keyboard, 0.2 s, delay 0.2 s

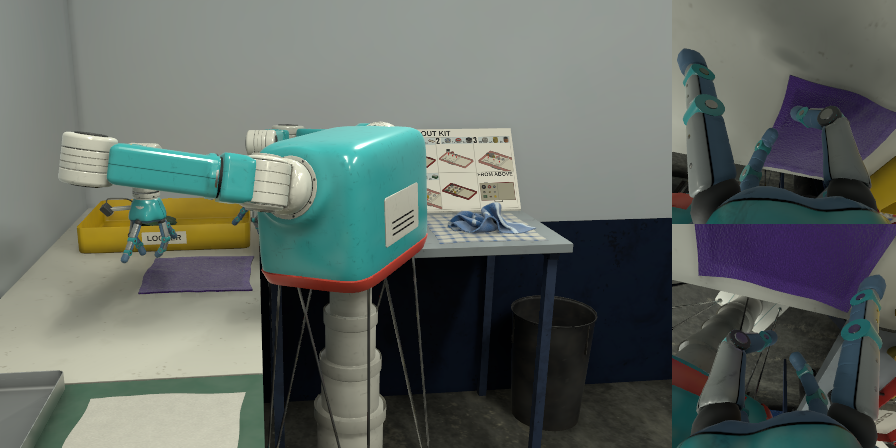R -178 461 1658, 1 100 -1, 43 0 90, 24, tips 0 -19 123, 90 0 114, 0 19 123, -92 0 112. L -423 468 1489, 0 100 0, -94 0 35, 25, tips 0 19 123, 92 0 112, 0 -19 123, -96 0 108. Base. Camera 573, 0 26 97, 100 0 0

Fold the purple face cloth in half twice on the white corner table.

R> a7 f6 s21 q2 L> a4 f5 w3 q17
